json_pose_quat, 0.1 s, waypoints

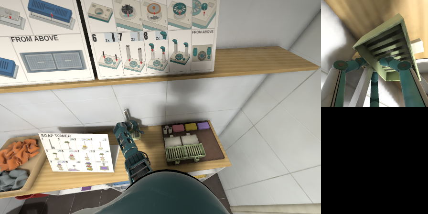R 537 325 884, 32 28 -91, -71 71 -3, 37, tips 0 -29 152, 20 12 152, -24 14 152. Base. Head 10 49. Camera 107 13 1692, 65 11 -75, 17 -99 0
{"arm": {"position": [0.537, 0.325, 0.884], "rotation": [0.207, -0.377, 0.900, 0.069], "gripper": 0.037, "thumb": [0.000, -0.029, 0.152], "index": [0.020, 0.012, 0.152], "middle": [-0.024, 0.014, 0.152]}, "base": [0.000, 0.000, 0.000], "head": [0.171, 0.850]}

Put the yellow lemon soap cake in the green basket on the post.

{"arm": {"position": [0.536, 0.325, 0.884], "rotation": [0.201, -0.376, 0.902, 0.066], "gripper": 0.036, "thumb": [0.000, -0.027, 0.152], "index": [0.022, 0.013, 0.152]}, "base": [0.000, 0.000, 0.001], "head": [0.178, 0.850]}
